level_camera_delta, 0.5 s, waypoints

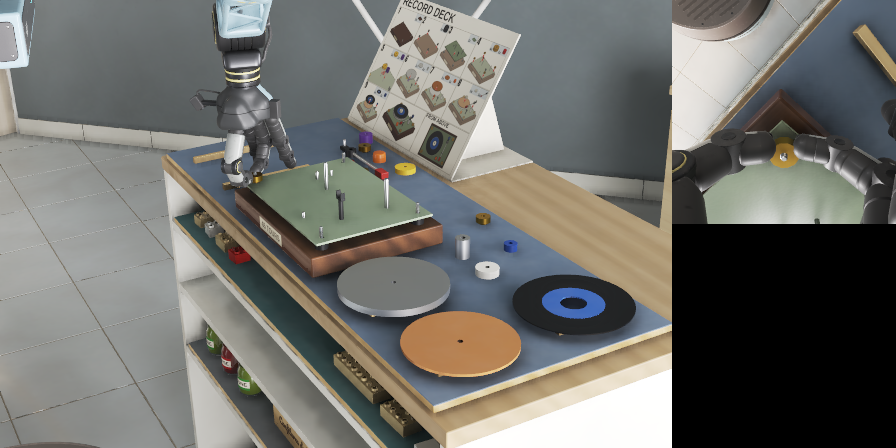R -179 721 1739, 0 100 0, 38 0 93, 14, tips 0 -19 156, 30 95 176, 0 18 159, -30 103 173. Base. Camera 795, -2 42 91, 100 4 0

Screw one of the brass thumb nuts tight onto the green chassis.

R499500501500500500486t500512494i500500500m500476485r500506497 B500500500
